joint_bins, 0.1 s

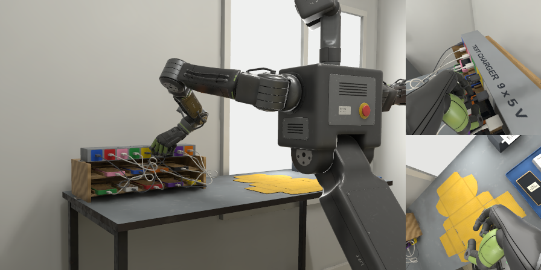R joints 115 79 -113 76 -52 77 -120, 471 -420 265, -3 91 -42, 55 -33 -77, 8, tips 17 30 107, 18 64 108, 6 44 74, -10 40 66, -21 39 59. L joints 105 34 -125 90 -117 86 -16, 590 310 146, 45 5 -89, 8 -100 -1, 11, tips 18 -29 106, 18 -65 108, 7 -44 74, -10 -40 66, -21 -39 60. Torso joints 418. Base. Camera -830 940 303, 86 -50 -5, -50 -87 1

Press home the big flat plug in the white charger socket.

128 128 128 128 128 128 128 23 128 128 128 128 128 128 128 128 128 128 128 128 128 128 128 128 128 128 128 128 128 128 17 128 125 128 128 132 128 128 128 128 128 128 128 128 128 128 128 128 128 128
